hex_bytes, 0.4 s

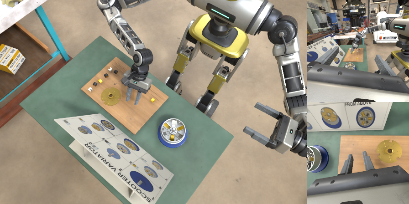R -62 928 400, -22 85 -47, -90 1 43, 30. L 338 695 243, -83 7 56, 55 30 78, 110. Base. Camera 1002, 3 92 39, 100 -3 0

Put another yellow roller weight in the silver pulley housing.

6BCCB57C37258CD949BAE800800800800800800000800800800
